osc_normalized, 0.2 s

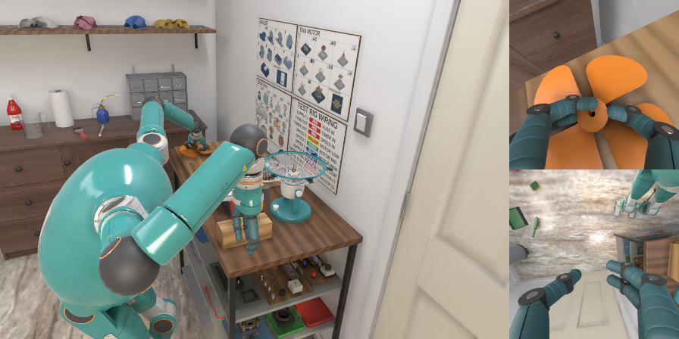R 361 -362 331, 1 0 -100, -17 99 -1, 36, tips 0 -27 145, 12 26 147, -12 26 146. L 207 882 25, -2 61 -79, 97 -18 -17, 24, tips 0 25 130, 12 -4 128, -12 -28 131. Base. Camera 287 -989 821, 12 89 -44, 99 -12 3

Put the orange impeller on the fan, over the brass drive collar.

[0.000, 0.000, 0.000, 0.000, 0.000, 0.000, 0.43, 0.000, 0.000, 0.000, 0.000, 0.000, 0.000, 0.000, 0.000, 0.000, 0.030, -0.040, 0.121, 0.000, 0.000, 0.000, 0.86, 0.000, 0.000, 0.000, 0.000, 0.000, 0.000, 0.000, 0.000, 0.000, 0.000, 0.000, 0.000]
